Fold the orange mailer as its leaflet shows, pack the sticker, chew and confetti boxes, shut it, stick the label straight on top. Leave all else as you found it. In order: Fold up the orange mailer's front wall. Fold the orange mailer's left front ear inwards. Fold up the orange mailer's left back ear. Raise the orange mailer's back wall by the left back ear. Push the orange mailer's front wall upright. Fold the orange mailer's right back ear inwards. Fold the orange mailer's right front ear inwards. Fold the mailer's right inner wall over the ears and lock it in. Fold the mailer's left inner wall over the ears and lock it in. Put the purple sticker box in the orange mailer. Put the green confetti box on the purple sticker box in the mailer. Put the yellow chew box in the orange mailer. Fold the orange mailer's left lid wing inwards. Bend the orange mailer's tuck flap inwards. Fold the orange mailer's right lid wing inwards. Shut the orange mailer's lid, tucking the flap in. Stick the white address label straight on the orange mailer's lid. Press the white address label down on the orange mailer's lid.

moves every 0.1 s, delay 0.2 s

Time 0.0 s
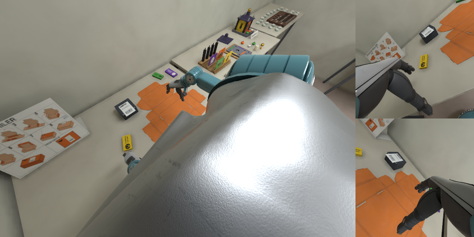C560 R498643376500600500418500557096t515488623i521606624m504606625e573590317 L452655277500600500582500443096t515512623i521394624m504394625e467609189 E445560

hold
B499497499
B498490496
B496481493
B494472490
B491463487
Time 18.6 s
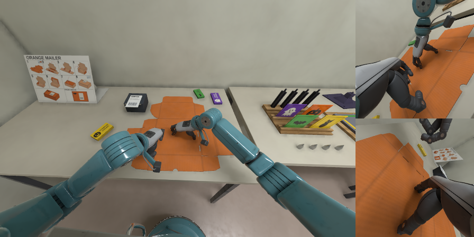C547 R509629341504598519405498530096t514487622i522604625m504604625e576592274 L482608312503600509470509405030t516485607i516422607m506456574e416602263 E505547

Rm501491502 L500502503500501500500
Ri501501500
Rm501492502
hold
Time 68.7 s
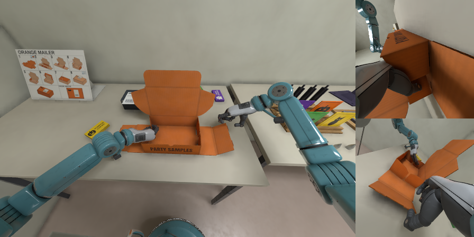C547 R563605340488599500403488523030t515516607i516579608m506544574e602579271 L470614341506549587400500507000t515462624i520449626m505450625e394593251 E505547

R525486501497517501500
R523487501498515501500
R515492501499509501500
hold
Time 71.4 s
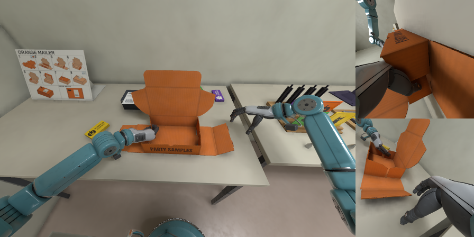C547 R574605337470595497435481574069t515504626i521586625m504590625e611585255 L470614341506549587400500507000t515461624i521448625m504450625e394592251 E505547

R495518495495516509500t500512500i500489500m500488500
R492519496495515508500t500512500i500495500m500488500
R483520498495513507500t500511500i500496500m500495500
R475519499495511505500t500511500m500496500
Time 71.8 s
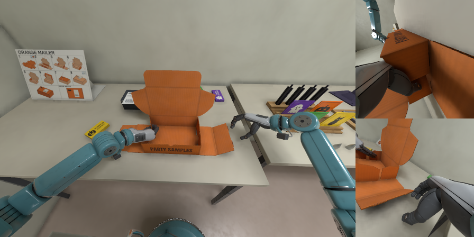C547 R572612335457590500457480588047t515511625i521571625m504575625e609592246 L470614341506549587400500507000t515460624i521448625m504449625e394592251 E505547

R469513500497507502500t500502500i500497500
R468505501t501510498i500492498m500494499
R473498502500499499500t502519495i499486496m500492498 Li498520490m500509495
R480493502501497498500t502521494i499487496m500493498
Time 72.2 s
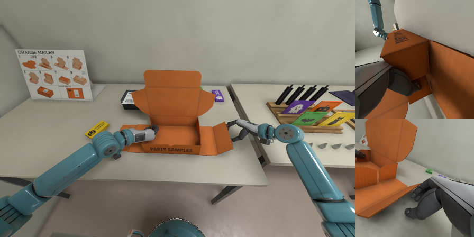C547 R563619334450587502474483595030t515523625i521567625m504568625e604597242 L470614341506549587400500507000t515460624i521448625m504449625e394592251 E505547

R486485502503494496500t499496502i500508502m500504501
R488480502504491493500i501516504
R487477503505488491500i502517504
R486477503506486490500t500494501i502513502
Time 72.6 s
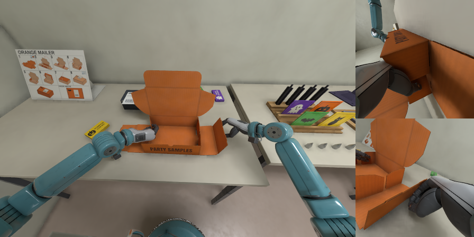C547 R554616335453588502469482593005t517539621i520556623m504562624e601598245 L470614341506549587400500507000t516461624i522448625m502450625e394592251 E505547

R484479502506486489500t500496500i502513501m500503500
R484483502506486488500t500499500i501510501m500501500
R483485501506485488500t500495500i501513500m500505500
R483486501505485488500t500498500i500509500m500502500
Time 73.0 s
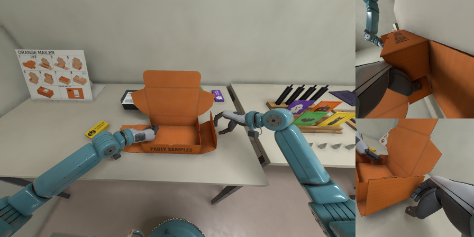C547 R549606336466594502450480584028t515526625i521569626m504568625e602593254 L470614341506549587400500506000t516461624i523448625m502450624e394593251 E505547

R482487501506486488500t500493500i500512499m500507500
R481488501506486489500t500497500i500506500m500503500
R480489501506486489500t500492500i500510499m500507500
R479490501506486489500t500496500i500505500m500503500 Li497521490m503509495
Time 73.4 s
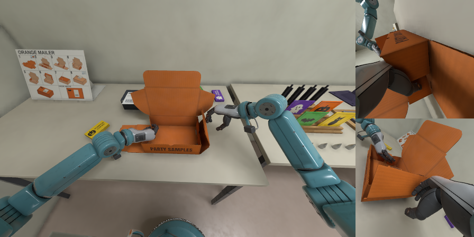C547 R542600336483598505430484570039t515522625i521579625m504572625e601588263 L470614341506549587400500506000t516461624i523448625m502450624e394593251 E505547

R479492502506485490500t500492500i500509499m500507500
R480495503506484491500t500497500i500503500m500503500
R481499504506484492500t500492500i500508500m500508500 Lt502472487m500508496
R482504504506483494500t500497500i500503500m500503500
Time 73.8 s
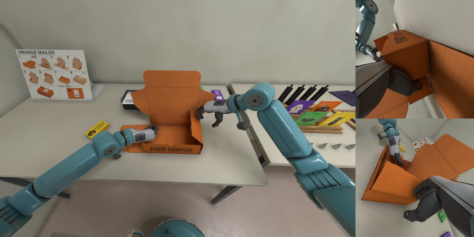C547 R534596337497599512415491552052t515515625i521586625m504579625e596584271 L470614341506549587400500506000t516461624i520448626m505450625e394593251 E505547

R485510505505482495500t500492500i500508500m500507500
R488515506503482495500t500496500i501504500m500503500
R491522507502482496500m500503500
R494527507501484498500t500503500i501499500m500497500
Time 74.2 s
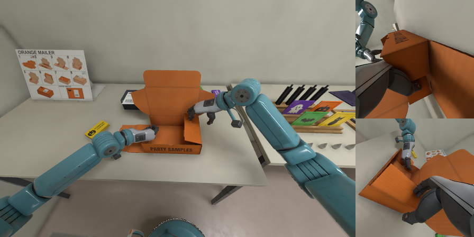C547 R527597338503598521404497528064t515509625i521591625m504585625e592581277 L470614341506549587400500506000t515461624i520448626m506450625e394593251 E505547

R498529505500489499500i500491500m500495500 L500508501499500500500
R502528502500494499500t500506500i500487500m500493500 L500507502496500500500
R503525499t500510500i500487500m500493500 L500505503496501500500
R504520497500499500500t500510500i500501500m500502500 L500504503497501500500
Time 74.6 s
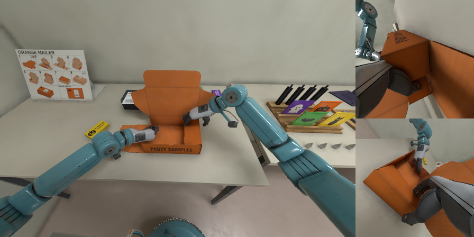C547 R524607341501597524400500506065t515508625i522591625m504585625e588581278 L470615341505550586400500506000t515461624i520448626m506450625e394592251 E505547

R505515497t500510500i500504500m500504500
R505511498t500503500
R504507500t500503500
R503504500t500504499
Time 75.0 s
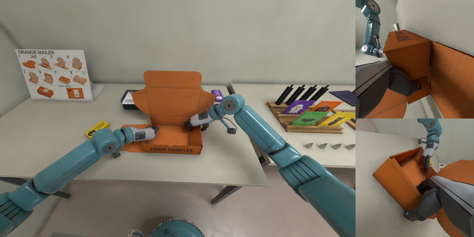C547 R525615340501597524400500503050t515519625i521585625m504583625e589585275 L470615341506554584400501507000t515461624i520448626m506450625e393591253 E505547

R502502500
Rt500503500
hold
Rt500502500
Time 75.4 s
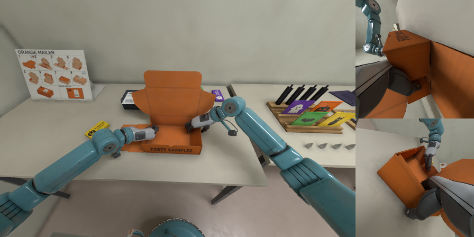C547 R527617339501597524400500503047t515523624i521586625m504585625e590585274 L470615341506553584400501507000t515461624i520448626m506450625e393591253 E505547

Rt500503500
hold
R501501501t500502500
R501501501502500500500t500502500
R501501500508500500500t500502500
R500502498513500499500t500502500
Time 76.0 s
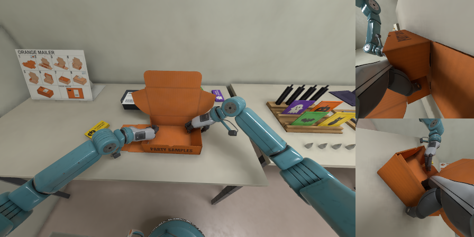C547 R527617340501597524400500503044t515527624i521586625m504585625e590585274 L470615341506553584400501507000t515461624i520448626m506450625e393591253 E505547

R500502497517500499500t500502500
R500501498519500499500t500502500 Lt504473487i499520490m499509495
R500502498519500499500t500502500
R500503498519500499500t500502500
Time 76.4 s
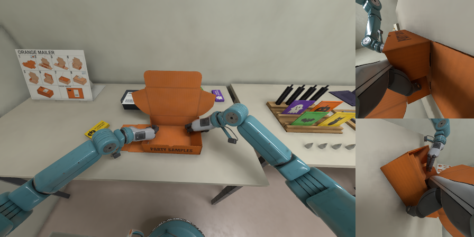C547 R527617339502590544400500503041t515529624i521587625m504585625e593588268 L470615341506553584400501507000t515461624i520448626m506450625e393591253 E505547

R500505497519500499500
R500506497517500500500t499502500
R500506498512500500500
R501508499506500499500t500504498i500494500m500497499
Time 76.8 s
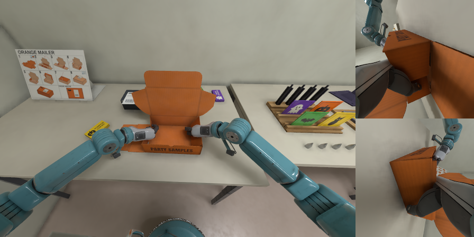C547 R527617339502574567400500504040t516531624i521587625m504585625e597593259 L470614341506553584400501507000t515461624i522448626m503450625e393591253 E505547

Rt501516494i499486500m500493499
R501510498t502526489i499479498m500490498
Rt503526489i499481498
Rt503527489i500483497m500493499
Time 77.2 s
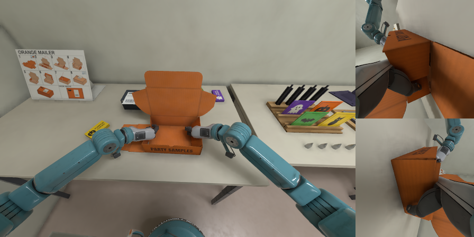C547 R527617340503571571400500504033t516532624i521582625m504580624e598595257 L470615341506553584400501507000t515461624i522449626m503450625e394591253 E505547

Rt503527489i500484497 Lt504472487i497521489m501509494
hold
hold
R501509498504497497500
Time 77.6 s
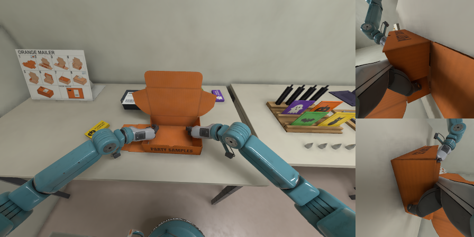C547 R527617339505571570400501506025t515534623i521576625m504572623e597595257 L470615341506553584400501507000t515461624i521449625m502450624e394591253 E505547

R501509498504497492500 Li499520490m503510494
R500509498503497491500
R500508498502497493500t503527489i499484497m500496500
R499506499501497499500
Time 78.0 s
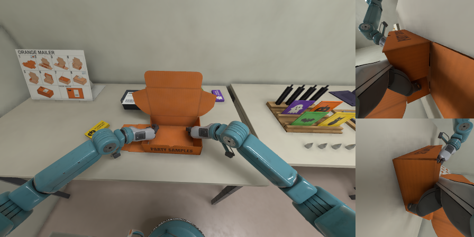C547 R527617339511570570401510506021t515537623i521575625m504572623e596595258 L470615341506554584400501507000t515461624i520449625m502450624e393591253 E505547

R498503499500498506500i499485497m500497500
R498501499498499510500t504526488
R498498500497499511500i500487497
R498498500498498509500
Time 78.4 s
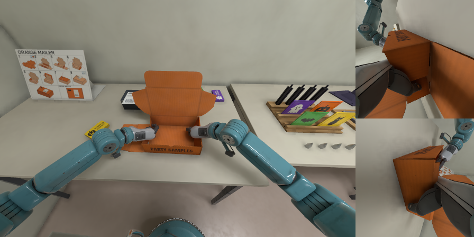C547 R527617339510572568401509505018t514538623i521572625m504569624e596594259 L470615341506554584400501507000t515461624i520449625m502450624e393591253 E505547

R497500499501498505500
R497504498505498502500
R497509498508498501500
R497510498507498501500i499489497
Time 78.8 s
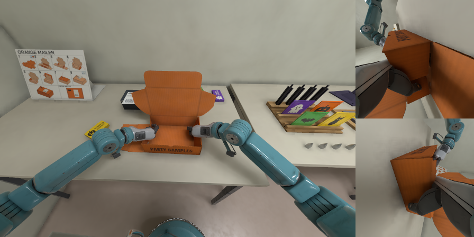C547 R527617339505574568400501506017t515538623i521571625m504569624e597594258 L470615341506554584400501507000t515461624i520448625m502450624e393591253 E505547

Ri499489497
hold
hold
R498511498504497496500
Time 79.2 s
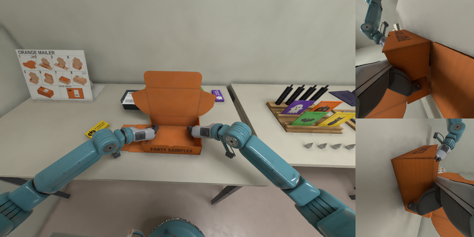C547 R527617340505571570400501506016t516538624i521569624m504568623e597595257 L470615341506554584400501507000t515461624i520448625m502450624e393591253 E505547

R499511498504497491500 Lt503472487m503511493
R499510498504497490500
R498509498504497492500 Lm502510495
R497507498502498499500t503526488i500488497m500496499 Lm498506497
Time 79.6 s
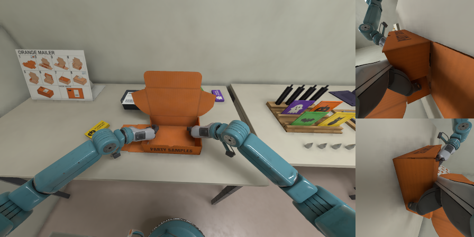C547 R528617340511571570401509505013t516540623i521568624m504568623e596595258 L470615341506553584400501507000t515461624i520448625m505450624e393591253 E505547

R497505498500498506500
R497502498499499510500
R496499499498499510500t503526488i499490497m500499500e502504492 Li499521489m500509495
R496499499499498508500t504527487
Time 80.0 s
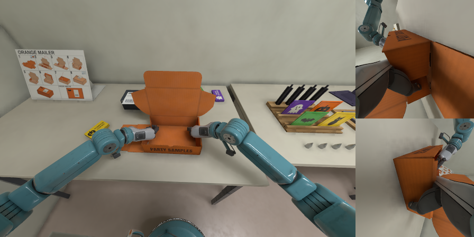C547 R528617339510573568401509505010t515541623i521566624m504565623e596594260 L470615341506553584400501507000t515461624i520448626m505449625e393591253 E505547

R496500499501498505500
R497505498506498502500
R497509498509498501500
R497511498507497501500
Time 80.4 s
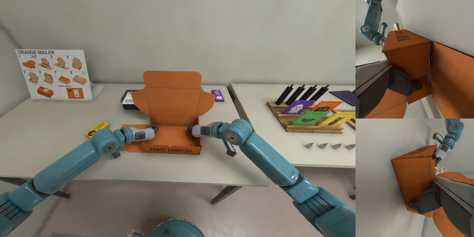C547 R528617339505574567400501506010t515541623i521566624m504566623e596595258 L470615341506553584400501507000t515461624i520448625m505450625e393591253 E505547

hold
Rt502527487
hold
hold
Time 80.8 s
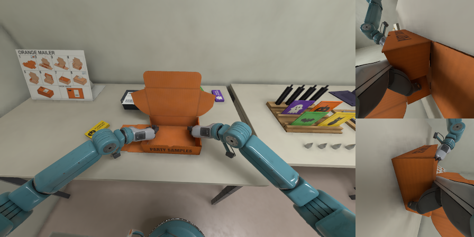C547 R527616340505571570400501506009t517541624i521564623m504565623e596596256 L470615341506553584400501507000t515461624i520448625m505450625e393591253 E505547

R498512498504497497500
R498511498504497494500
R498508498503497497500
R497506498500497502500
R497503499499497505500
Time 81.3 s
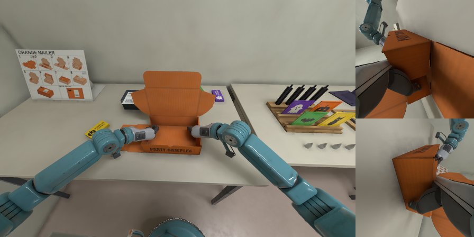C547 R528616340509571570400506506008t516542623i520564623m504565623e596595258 L470615341506553584400501507000t515461624i520448625m505450625e393591253 E505547

R496500499499498506500
hold
R496501499 Lt504472487
R497506498505497502500
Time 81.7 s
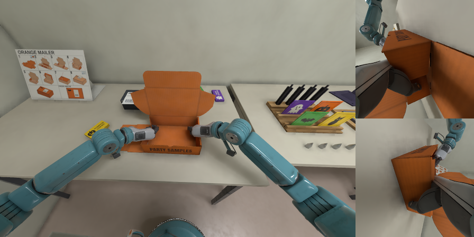C547 R528616339506574567400502506007t516542623i520564623m504565623e596595258 L470615341506553584400501507000t515461624i520448625m505450625e393591253 E505547

R497510498509497501500
R497511498507498501500
R497512497
hold
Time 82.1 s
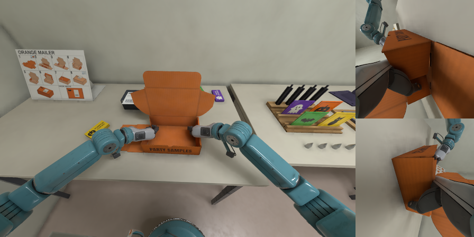C547 R528616340505571571400501506008t518542623i520563623m504565623e597596256 L470615341506553584400501507000t515461624i520448625m505450625e394591253 E505547

hold
R497512498504496496500
R498511498504496494500
R498509498502497497500
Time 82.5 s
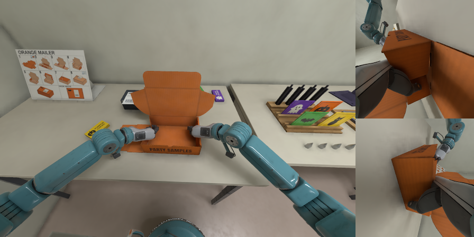C547 R527616340505571570400500507007t517542623i520563623m504565623e596596256 L470615341506553584400501507000t515461624i520448625m505450625e393591253 E505547

R497506498500498502500
R497503498499498505500
R496501499499498505500
R496500499500498504500
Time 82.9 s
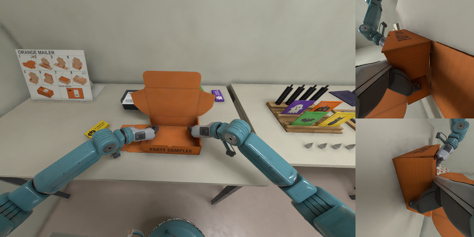C547 R528616339508573568400505506005t516543623i520562623m504565623e596595258 L470615341506553584400501507000t515461624i520448625m505450625e393591253 E505547

R496501499
R496506498505497502500
R496510498509497501500t503524488
R497512497507498500500
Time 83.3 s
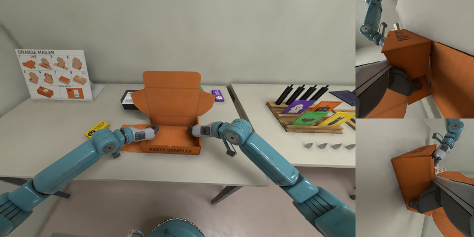C547 R528616339505574567400501506005t516543623i520563623m504565623e596595258 L470615341506553584400501507000t515461624i520448625m505450625e393591253 E505547

hold
hold
hold
R497516497t501524488
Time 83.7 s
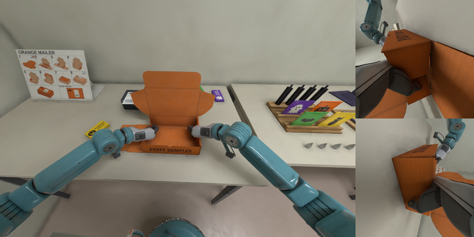C547 R528616340505571570400501507005t518543623i520562623m504565623e596596256 L470615341506553584400501507000t515461624i520448625m505450625e393591253 E505547

R497518497t501523489i500496499
R497519497t501522489i500497499m500501500
hold
Rt502521490i500497499
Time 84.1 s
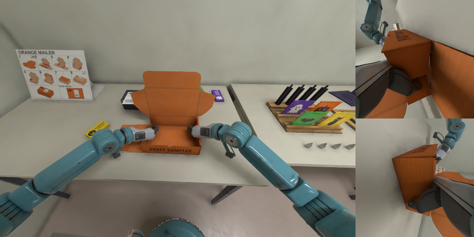C547 R527616340505571570400501507006t517542623i520562623m504565623e596596256 L470615342506553584400501507000t515461624i520448625m505450625e393591253 E505547

R498516497
R498513498i500498499
R497509498
R497509498
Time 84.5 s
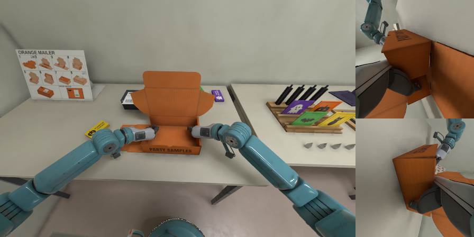C547 R528617340505572569400501507006t515542623i520562623m504565623e596596256 L470615341506553584400501507000t515461624i520448625m505450625e394591253 E505547

hold
R497509498
hold
L500504502498500501500t503479491i499516493m500506497
L497502502495499501500t501493498i500506498m500502499
